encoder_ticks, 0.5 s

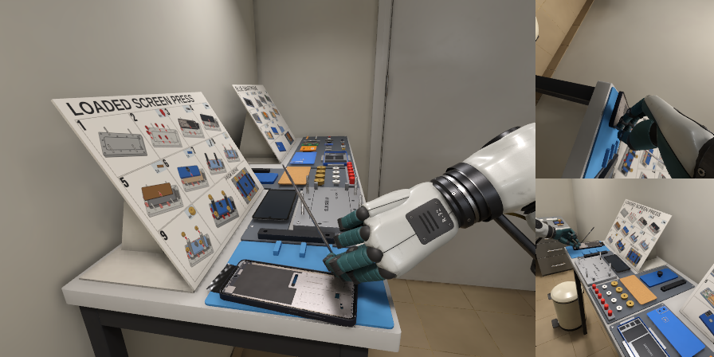R joints 7 26 110 -16 -63 -20, 496 -465 24, 18 -79 -58, 98 22 1, 0, tips 14 41 124, 23 52 125, 6 52 124, -10 43 56, -22 42 51. Torso joints 272. Base. Camera 731 -255 240, -51 -80 -31, -83 55 -6
2127,2342,3297,1868,1334,1826,0,14,41,124,23,52,125,6,52,124,-10,43,56,-22,42,51,272,0,0,2048

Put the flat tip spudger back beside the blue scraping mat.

2097,2382,3315,1889,1331,1853,0,16,56,118,22,45,122,5,45,120,-10,43,56,-21,41,52,272,0,0,2048
